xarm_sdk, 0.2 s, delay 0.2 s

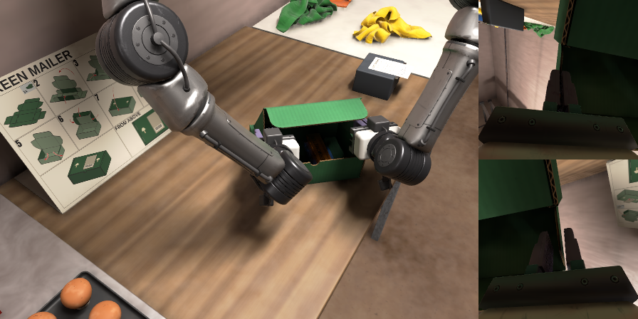R 168 -51 927, -94 20 -28, -21 -98 1, 20. L 213 161 927, -94 18 -28, -18 -98 -1, 2. Base. Camera 756 -327 1476, -68 25 -69, 36 93 -1
right.set_servo_cartesian([168.4, -50.5, 926.6, 177.5, 73.9, -14.6])
right.set_gripper_position(183)
left.set_servo_cartesian([212.6, 160.8, 927.1, -177.7, 73.6, -8.2])
left.set_gripper_position(20)
base.move(0.0, 0.0, 0.0)

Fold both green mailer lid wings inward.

right.set_servo_cartesian([200.2, -59.5, 936.5, 175.4, 72.5, -17.1])
right.set_gripper_position(544)
left.set_servo_cartesian([213.0, 160.8, 927.1, -178.2, 73.7, -8.8])
left.set_gripper_position(0)
